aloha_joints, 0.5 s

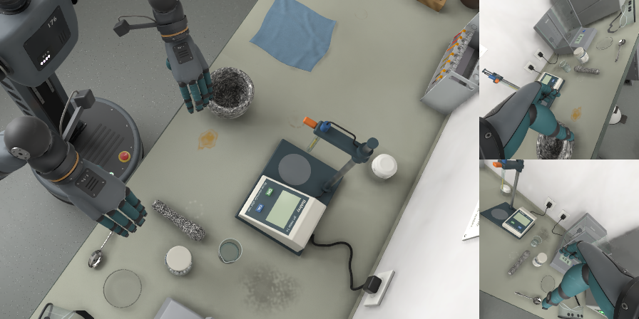R joints 120 44 -68 75 -100 105 -151, 490 -243 328, 0 0 -100, 100 0 0, 96, tips 15 -12 123, 21 106 124, 4 106 125, -13 107 122, -28 104 102. L joints 105 48 -76 116 83 -73 38, 441 67 186, 12 -4 -99, -82 56 -12, 83, tips 15 1 126, 21 -96 127, 4 -99 125, -12 -97 122, -28 -97 106. Torso joints 699. Camera 717 -351 1205, -8 32 -94, 85 51 10
[1.841, 0.834, -1.334, 2.033, 1.441, -1.278, 0.668, 0.87, 0.015, 0.001, 0.126, 0.021, -0.096, 0.127, 0.004, -0.099, 0.125, -0.012, -0.097, 0.122, -0.028, -0.097, 0.106, 2.090, 0.765, -1.187, 1.303, -1.744, 1.828, -2.644, 1.00, 0.015, -0.012, 0.123, 0.021, 0.106, 0.124, 0.004, 0.106, 0.125, -0.013, 0.107, 0.122, -0.028, 0.104, 0.102, 0.699]

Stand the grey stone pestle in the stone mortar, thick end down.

[1.695, 0.651, -1.342, 1.832, 1.459, -1.044, 0.263, 0.79, 0.015, -0.001, 0.124, 0.021, -0.092, 0.126, 0.004, -0.092, 0.126, -0.012, -0.090, 0.122, -0.027, -0.091, 0.109, 2.090, 0.766, -1.186, 1.304, -1.744, 1.828, -2.643, 1.00, 0.015, -0.012, 0.123, 0.021, 0.106, 0.124, 0.004, 0.106, 0.125, -0.013, 0.107, 0.122, -0.028, 0.104, 0.102, 0.699]
